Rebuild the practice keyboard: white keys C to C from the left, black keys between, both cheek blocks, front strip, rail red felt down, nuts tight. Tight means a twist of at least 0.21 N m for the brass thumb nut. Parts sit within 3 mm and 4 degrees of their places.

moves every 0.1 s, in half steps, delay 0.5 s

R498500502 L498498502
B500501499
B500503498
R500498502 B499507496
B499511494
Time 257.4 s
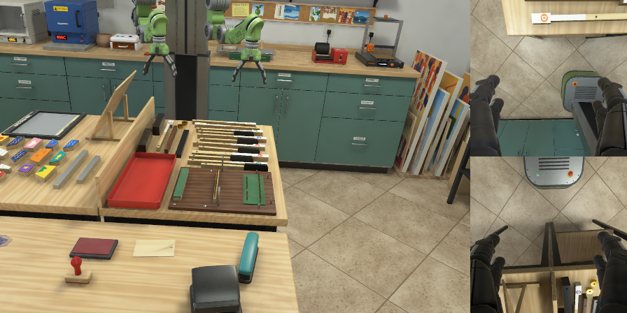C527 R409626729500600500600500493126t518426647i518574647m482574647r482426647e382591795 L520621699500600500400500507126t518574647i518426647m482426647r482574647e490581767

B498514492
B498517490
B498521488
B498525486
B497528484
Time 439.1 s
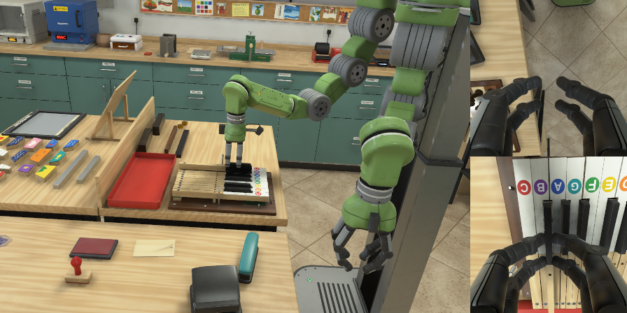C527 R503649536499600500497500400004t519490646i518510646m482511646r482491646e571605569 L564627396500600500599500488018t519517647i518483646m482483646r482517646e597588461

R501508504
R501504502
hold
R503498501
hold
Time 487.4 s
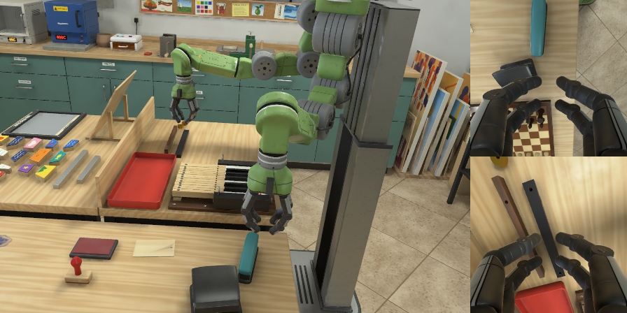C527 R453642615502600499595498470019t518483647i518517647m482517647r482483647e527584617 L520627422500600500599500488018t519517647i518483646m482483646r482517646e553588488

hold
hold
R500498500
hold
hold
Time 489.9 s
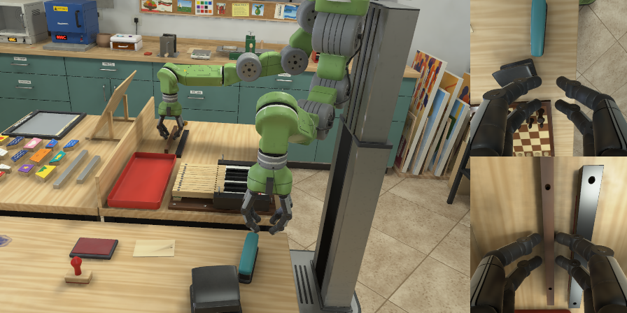C527 R439661616500600500600500499019t518483647i518517647m482517647r482483647e515586617 L520627422500600500599500488018t519517647i518483646m482483646r482517646e553588488

Rt500510495i500486493m500486493r500514493
Rt500516492i500477488m500477488r500522488
Rt500518491i500475487m500475487r500525487
Rt500517492i500476488r500524488
hold
hold
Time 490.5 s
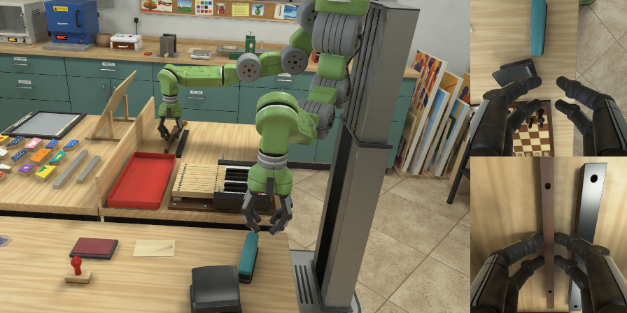C527 R439663616500600500600500499011t518488648i518514647m482514648r482487648e515587617 L520627422500600500599500488018t519517647i518483646m482483646r482517646e553588488

hold
hold
R503498503
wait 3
R515482490
R529462476
R554434452
R576412430
R591406414
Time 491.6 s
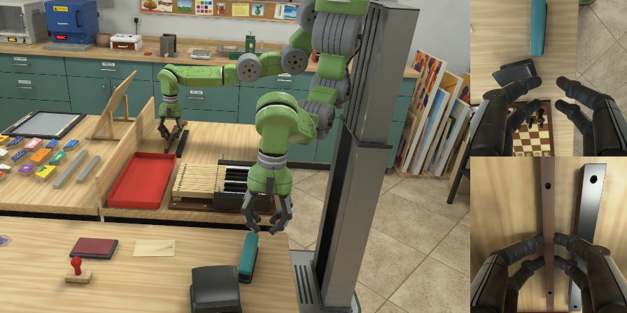C527 R439663616500600500600500499008t518489646i518513646m482513646r482488646e515587617 L520627422500600500599500488018t519517647i518483646m482483646r482517646e553588488

R599414407
R602442403500500496500
R600472404
R600490404e558520484
R601496406e553528486 Le499502498
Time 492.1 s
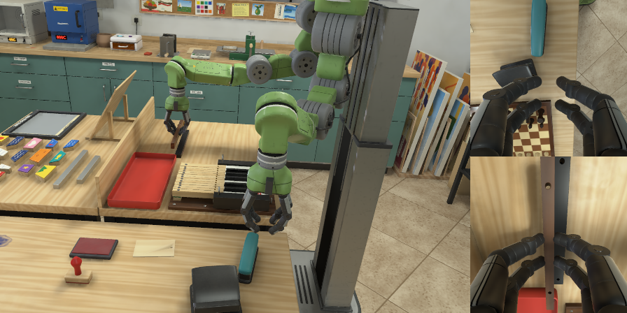C527 R449650607499600500600501499008t518489646i518513646m482513646r482488646e527587613 L520627422500600500599500488018t519517647i518483646m482483646r482517646e553588487

R604500403
R604498403
R604500403
R604500403
R604500403
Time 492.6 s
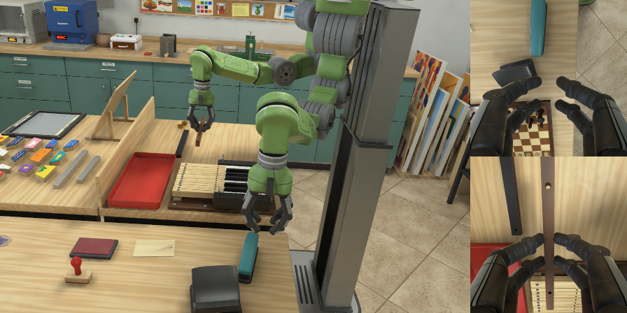C527 R475637581499600501600501499008t518489646i518513646m482513646r482488646e546588608 L520627422500600500599500488018t519517647i518483646m482483646r482517646e553589487

R603502405e515498477
R604508403
R603520405
R592542416
R576558430
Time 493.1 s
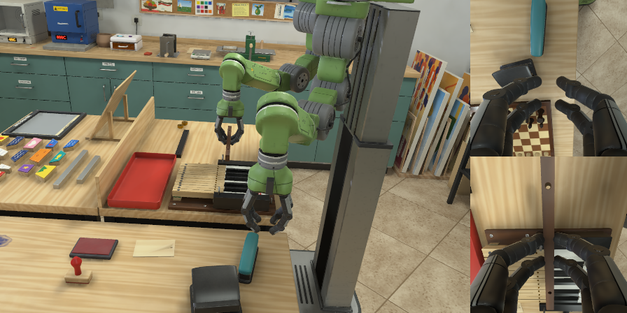C527 R501637555499600501600501499008t518489646i518513646m482513646r482488646e557592605 L520627422500600500599500488018t519517647i518483646m482483646r482517646e553589487

R551554455
R529538476
R514518491
hold
R503502503499500498500
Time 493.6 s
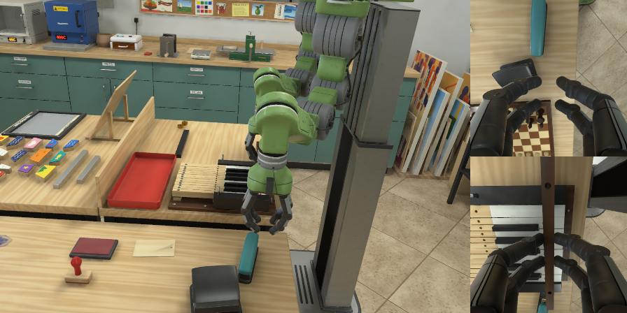C527 R527642530499600501600501499008t518489646i518513646m482513646r482488646e560595597 L520627422500600500599500488018t519517647i518483646m482483646r482517646e553589488

hold
hold
hold
R503500501
R503502501499502503500
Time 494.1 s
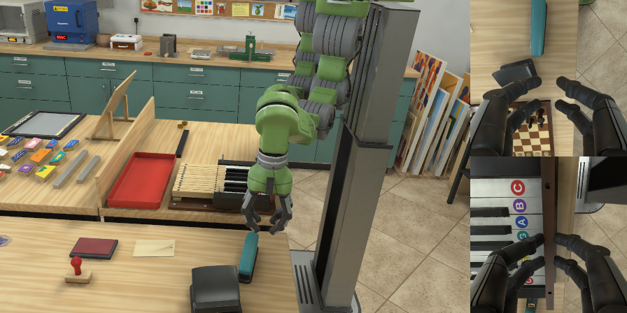C527 R534650523500600501600500499008t518489646i518513646m482513646r482489646e561599594 L520627422500600500599500488018t519517647i518483646m482483646r482517646e553589488

R502506499
R503508501
R503508501
R501508502
R501508502
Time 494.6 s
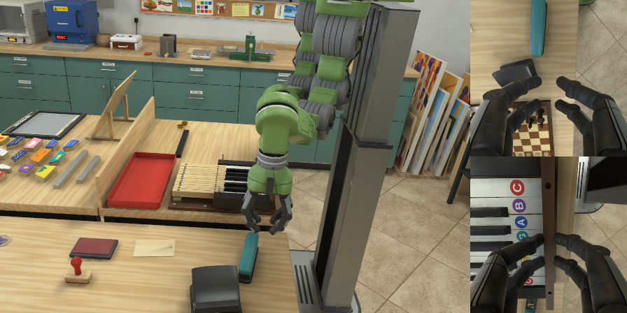C527 R534650523501600501600499499008t518489646i518513646m482513646r482489646e561599594 L520627422500600500599500488018t519517647i518483646m482483646r482517646e553589488

R501508502
R503508501
R503508501
R503508501
R501508502
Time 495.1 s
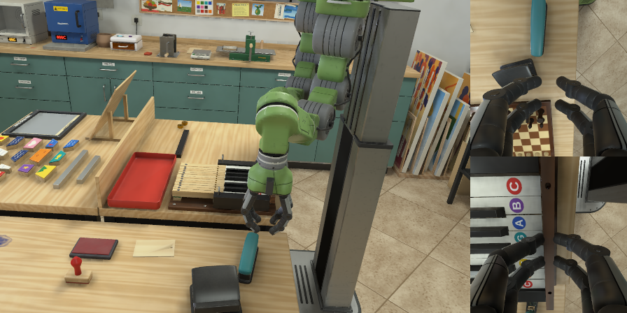C527 R534653522500600500600500498008t518489646i518513646m482513646r482489646e562600594 L520627422500600500599500488018t519517647i518483646m482483646r482517646e553589488

R501506504
hold
hold
hold
Rt500513494i500482492m500481492r500518492
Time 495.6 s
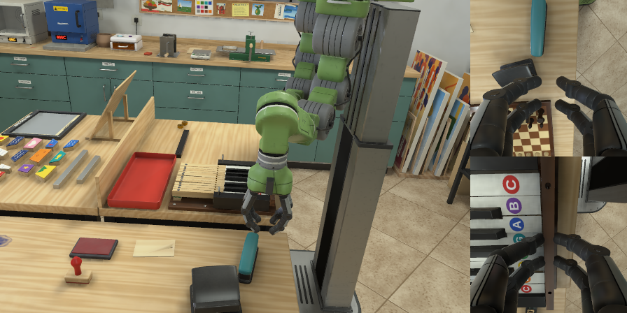C527 R534655522500600500600500498008t518489646i518513646m482513646r482489646e562601594 L520627422500600500599500488018t519517647i518483646m482483646r482517646e553589488

Rt500504498i500493498m500493498r500506498
Rt500499500i500501500m500501500r500499500
Rt500499500i500501500m500501500r500499500
Rt500498500i500502500m500501500r500499500
Rt500498500i500502500m500502500r500498500
Rt500496500i500504500m500504500r500496500
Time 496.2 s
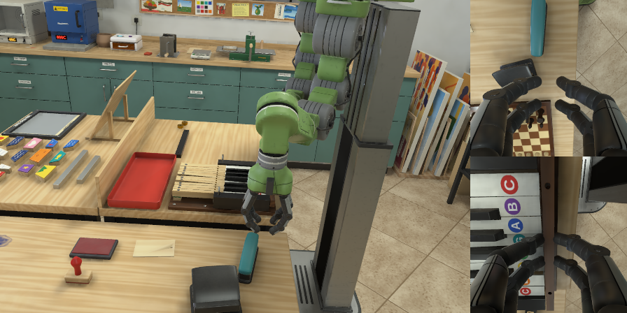C527 R534656522500600500600500498009t518489646i518513646m482513646r482489646e562602594 L520627422500600500599500488018t519517647i518483646m482483646r482517646e553589488

Rt500496499i500503499m500504499r500495499
Rt500496500i500501500m500501500r500497500
Rt500497500i500499500
Ri500499500m500499500
R501494502
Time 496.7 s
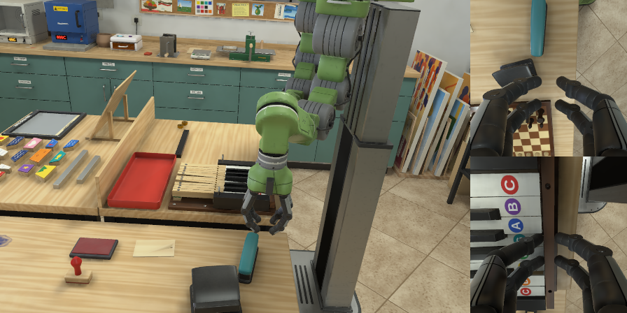C527 R534656522500600500600500498015t518486647i518516647m482516647r482486647e562602594 L520627422500600500599500488018t519517647i518483646m482483646r482517646e553589488

R501486502
R497474508t500501500
R488464519t500498500i500503500m500504500r500497500
R469452542t500496500i500505500m500505500r500495500
R448450567m500505500
R431466588502500499500
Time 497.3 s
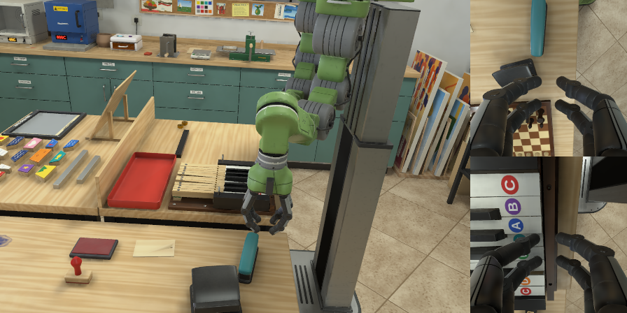C527 R534656522500600500600500498021t518481646i518517646m482517647r482482646e562601594 L520627422500600500599500488018t519517647i518483646m482483646r482517646e553589488

R419486601i500502500
R415496609r500499500
R413500610
R413500610
R413500608
